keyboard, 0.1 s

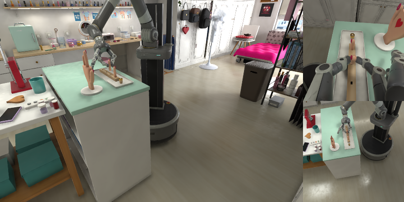R -296 319 1121, 39 71 -59, -81 -4 -58, 9, tips 0 -19 175, 30 112 167, 0 14 177, -30 113 166. Camera 1238, -1 48 88, 100 2 0

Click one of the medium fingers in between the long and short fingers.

> a2 r22 s7 x9 index 0 -2 1 ring 0 -2 1
